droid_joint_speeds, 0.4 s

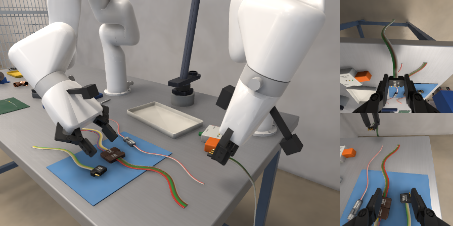R joints 22 33 13 107 62 40 -109, 508 91 82, -12 71 -70, 99 6 -11, 58. L joints -48 -10 35 149 32 49 50, 397 358 99, 0 -31 -95, 100 -3 1, 32. Camera 809 504 356, -75 -53 -39, -58 82 0

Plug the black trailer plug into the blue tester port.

[0.55, -0.12, -0.21, 0.06, -0.44, -0.16, 1.49, 0.35, -0.27, -0.12, -0.14, 0.05, -0.11, 0.19, -0.41, 0.99]
